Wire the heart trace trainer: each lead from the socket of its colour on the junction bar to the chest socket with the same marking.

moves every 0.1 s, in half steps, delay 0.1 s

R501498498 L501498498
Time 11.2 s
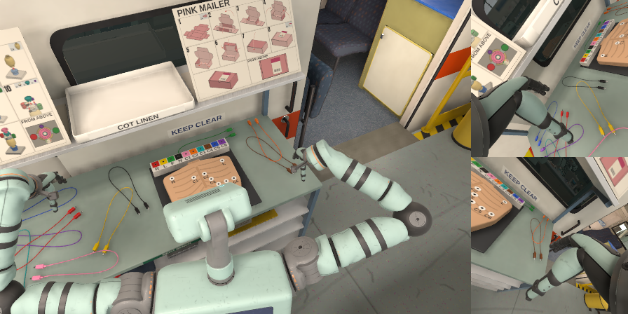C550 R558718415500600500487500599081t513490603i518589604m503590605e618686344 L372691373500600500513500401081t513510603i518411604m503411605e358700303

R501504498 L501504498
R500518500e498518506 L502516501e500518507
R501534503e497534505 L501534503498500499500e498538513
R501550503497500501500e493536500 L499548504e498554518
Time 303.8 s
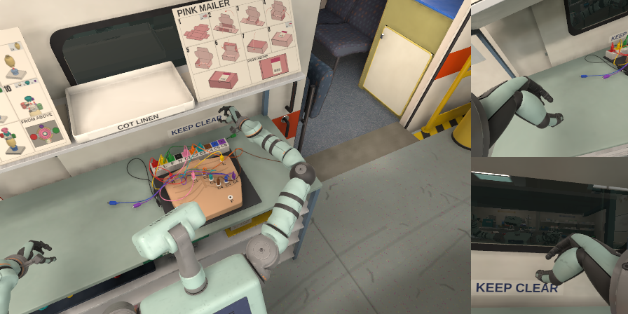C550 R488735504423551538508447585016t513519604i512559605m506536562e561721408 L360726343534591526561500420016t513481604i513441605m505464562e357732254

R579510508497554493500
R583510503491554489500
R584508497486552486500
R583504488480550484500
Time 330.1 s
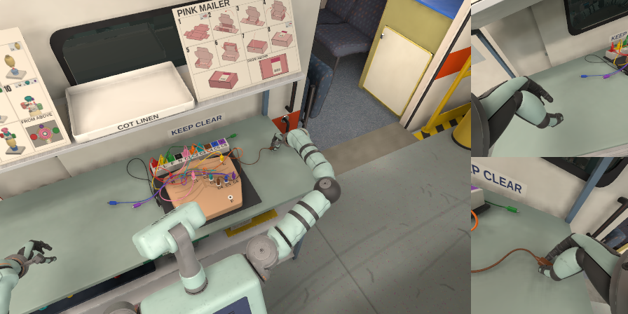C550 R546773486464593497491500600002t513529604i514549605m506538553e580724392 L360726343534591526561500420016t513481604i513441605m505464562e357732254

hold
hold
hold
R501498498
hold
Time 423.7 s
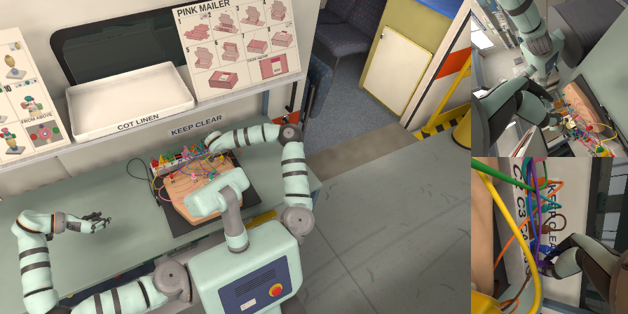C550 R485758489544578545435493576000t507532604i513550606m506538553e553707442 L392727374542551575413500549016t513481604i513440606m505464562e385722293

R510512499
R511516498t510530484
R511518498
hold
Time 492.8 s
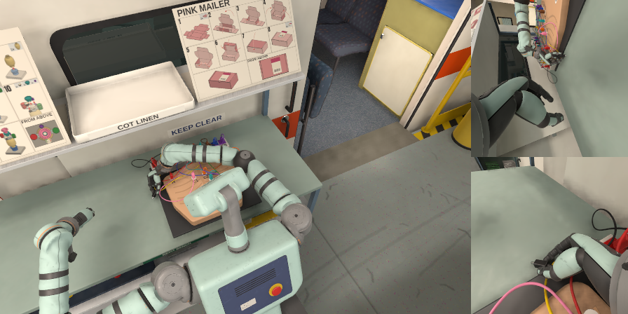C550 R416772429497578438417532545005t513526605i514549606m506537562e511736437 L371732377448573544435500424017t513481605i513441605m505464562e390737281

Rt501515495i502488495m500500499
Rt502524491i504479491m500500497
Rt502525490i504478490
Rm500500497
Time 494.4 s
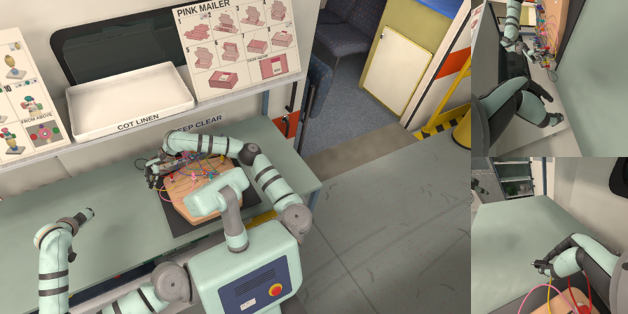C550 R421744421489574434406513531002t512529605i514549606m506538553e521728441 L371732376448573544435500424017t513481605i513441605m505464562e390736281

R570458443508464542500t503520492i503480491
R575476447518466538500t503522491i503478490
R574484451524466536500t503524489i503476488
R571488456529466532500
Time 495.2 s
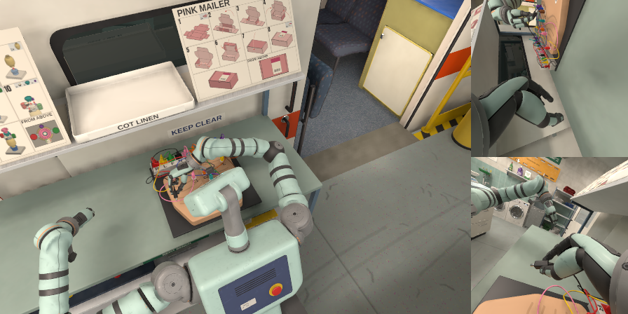C550 R448737404477587457408466480001t510530604i515548606m506538552e541737449 L371732377448573544435500424017t513481605i513441605m505464562e390737281

R546500478543472522500t507524490
R541502482543472519500
R536504486544472517500
R532506488544472517500
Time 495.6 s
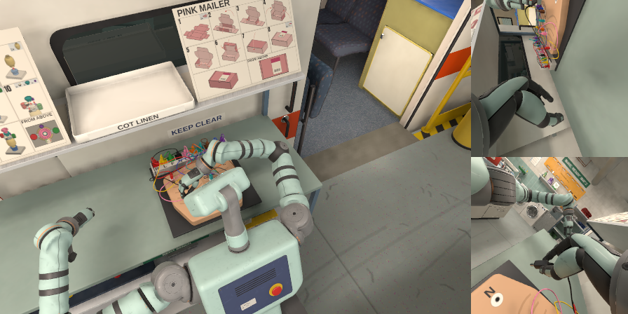C550 R458738400468593484423464447001t511530604i515548606m506538552e546738450 L371732377448573544435500424017t513481605i513441605m505464562e390736281

R529506489544472517500
R527506492545472516500
R523506494544472513500
R519510496544470513500t507521492i502479491
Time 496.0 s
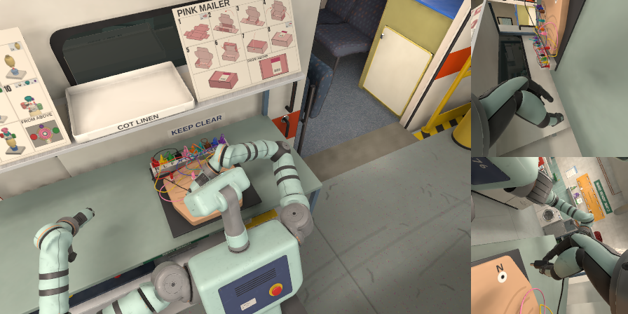C550 R462740399458591505439476425001t511530604i515548606m506538552e547738450 L371732377448573544435500424017t513481605i513441605m505464562e390736281

R516516498542470514500t507514495i501486494
R513538499534476511500t506512496i500488496
R510556499524482507500
R507546500512488503500t500512496i501488496
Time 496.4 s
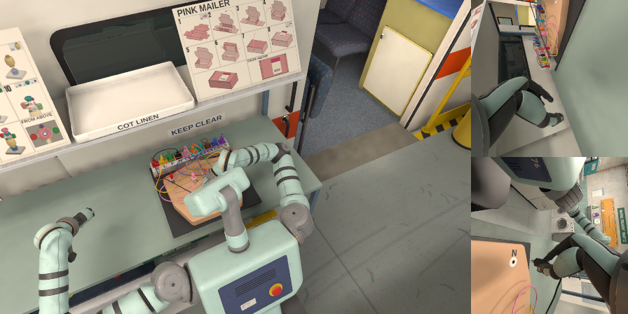C550 R465748400447582521458497409002t517529605i513549606m506538552e548743451 L371732377448573544435500424017t513481605i513441605m505464562e390736281

R504528498504496501500
R502512497
hold
hold
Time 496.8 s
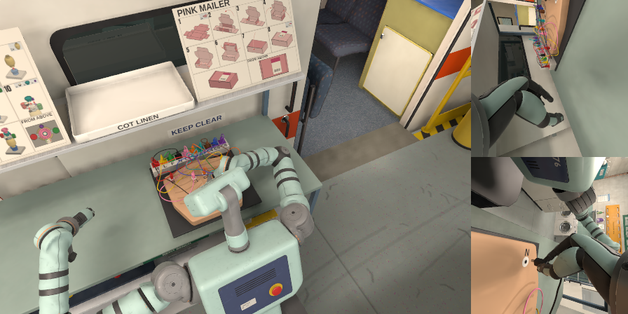C550 R465752400446581522460498408002t516529605i513549606m506538552e548746451 L371732377448573544435500424017t513481605i513441605m505464562e390736281

Rt498511496
hold
R503496499
hold
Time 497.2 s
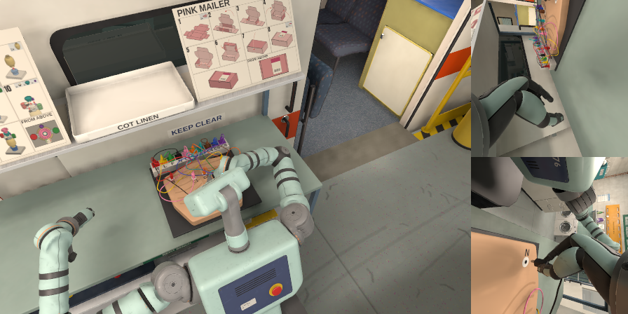C550 R465752400446582522460498408002t515529605i513549606m506538552e548746451 L371732377448573544435500424017t513481605i513441605m505464562e390736281

hold
R503498499
R502498501
hold
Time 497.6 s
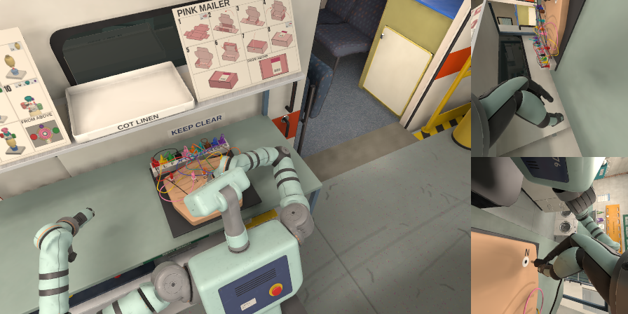C550 R465752400446582522460498408002t514529604i513549606m506538552e548747451 L371732377448573544435500424017t513481605i513441605m505464562e390736281

hold
Rt498511497i502487495
hold
R501500498502500504500
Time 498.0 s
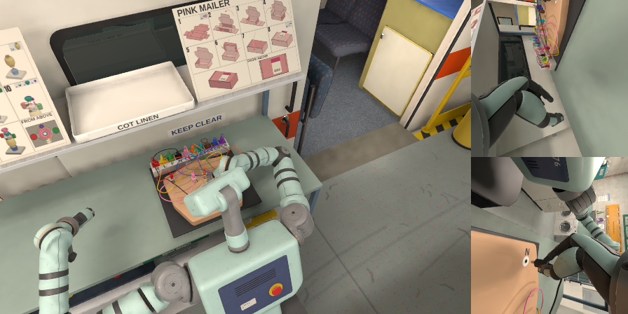C550 R465752400446582522460498408002t513528605i513549606m506538552e548747451 L371732377448573544435500424017t513481605i513441605m505464562e390736281

R503506499504500508500t500513496
R504510498503500507500
R503508499
R503506499
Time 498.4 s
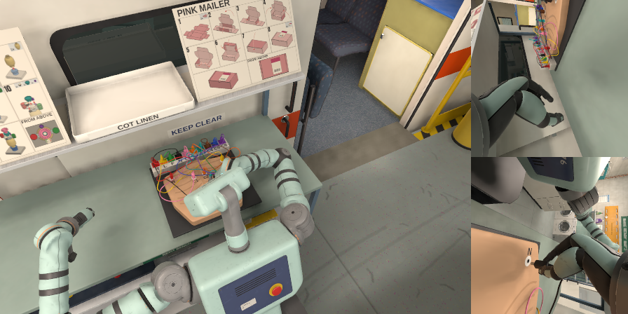C550 R465754400443579523460498408003t511528605i513548606m506538552e549749451 L371732377448573544435500424017t513481605i513441605m505464562e390736281

R503506499
R503508499
R503508499
R503504499
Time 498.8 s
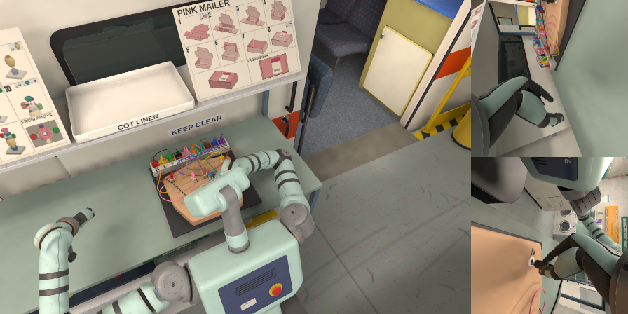C550 R465756400443579523460498408003t511528605i513548606m506538552e550751450 L371732377448573544435500424017t513481605i513441605m505464562e390736281

R501504498t504516495i502486495
Rt505518494i503484494
R502502501t506520493i503482492
Rt507521492i504479491
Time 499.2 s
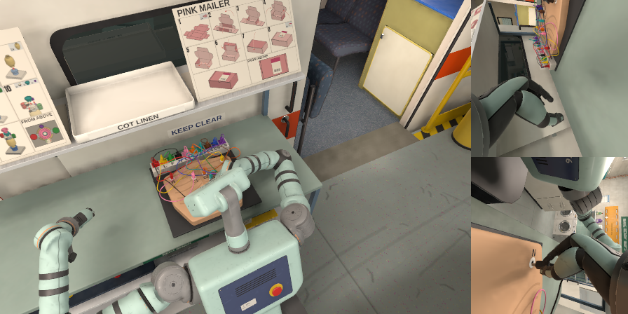C550 R465756400443579523460498408001t509530604i515549606m506538552e550751450 L371732376448573544435500424017t513481605i513441605m505464562e390736281

Rt508522491i503477489
Rt509521491i500475488
Rt510522491i503476488
hold
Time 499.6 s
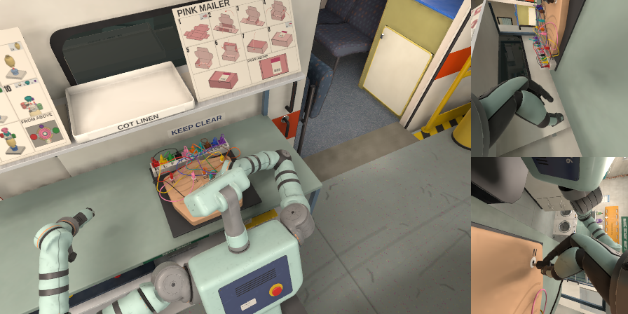C550 R465757400443579523460498408001t508530604i513548606m506538552e550752450 L371732377448573544435500424017t513481605i513441605m505464562e390736281

Ri505477489
R501494498
R501486498t511524490
R502480497t510522491i504479490
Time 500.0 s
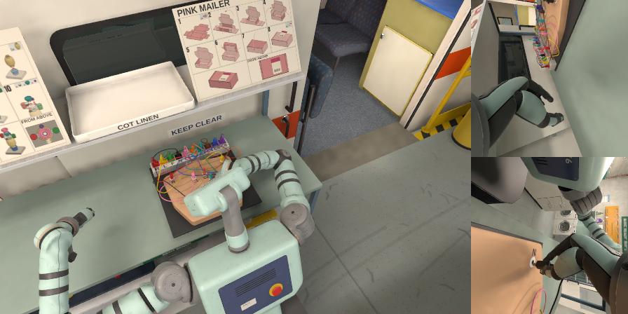C550 R465756400443579523460498408001t510529605i513548606m506538552e550751450 L371732377448573544435500424017t513481605i513441605m505464562e390736281

R502482497t506516495i502486495
R502488497t503513496i502489496
Rt500513496
Rt499512496
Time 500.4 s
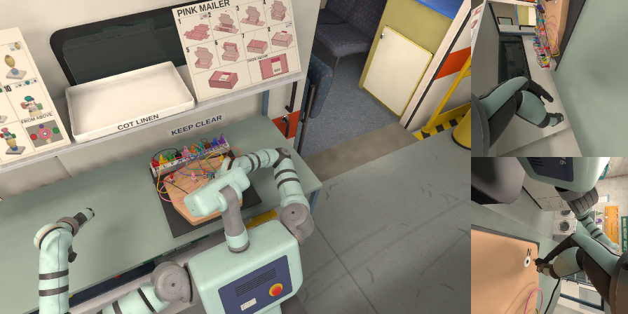C550 R465753400443579523460498408002t516529605i513549606m506538552e549749451 L371732377448573544435500424017t513481605i513441605m505464562e390736281

hold
hold
R503498499512500501500t499514496i502486495
R503498499520500499500t500515495i503485494
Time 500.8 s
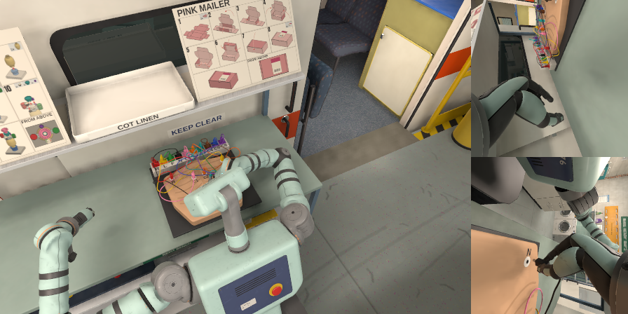C550 R465754400443579524460499408002t515529605i513549606m506538552e549749451 L371732377448573544435500424017t513481605i513441605m505464562e390736281

R504498498514500500500i503484494
hold
R503498499
hold
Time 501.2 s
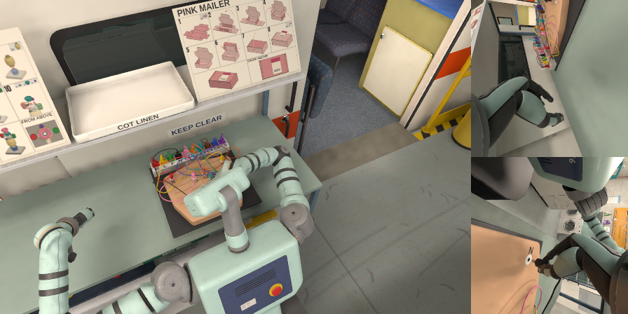C550 R465754400443576531460507409002t514529605i515549606m506538552e548745451 L371732377448573544435500424017t513481605i513441605m505464562e390736281

hold
R501500498
R501504498
R503506499
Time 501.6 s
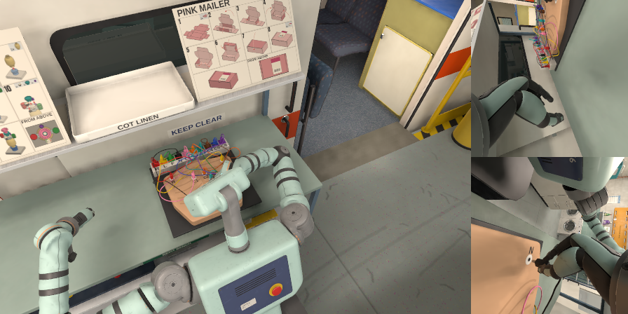C550 R464754400443576531460507409002t514529605i515549606m506538552e548746451 L371732377448573544435500424017t513481605i513441605m505464562e390736281

R504504498
R504504498
R503504499
R503502499
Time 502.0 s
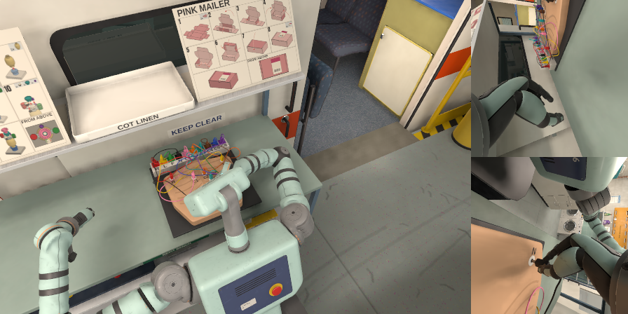C550 R465756400443576531460507409002t514529605i515549606m506538552e548747451 L371732377448573544435500424017t513481605i513441605m505464562e390736281

R503502499
hold
Rt502518493i502481492
Rt503521491i503479490
